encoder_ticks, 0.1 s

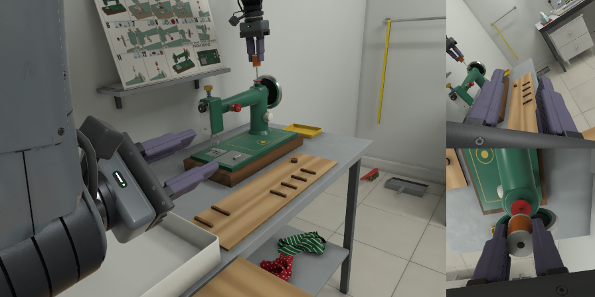R joints 79 23 -131 43 -51 22 -150, 597 -365 331, -2 -3 -100, 100 2 -2, 27. L joints 2 51 -84 50 62 93 -156, 153 328 303, 1 -100 0, -72 -1 -69, 38. Torso joints 768. Base. Camera -124 553 449, 66 -66 -36, -72 -69 -7
2948,2312,558,2533,1468,2302,345,27,2070,2631,1087,2612,2748,3109,274,38,768,0,0,2048

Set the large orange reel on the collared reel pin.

2934,2302,555,2512,1476,2308,345,22,2070,2631,1087,2612,2748,3110,273,38,768,0,0,2048
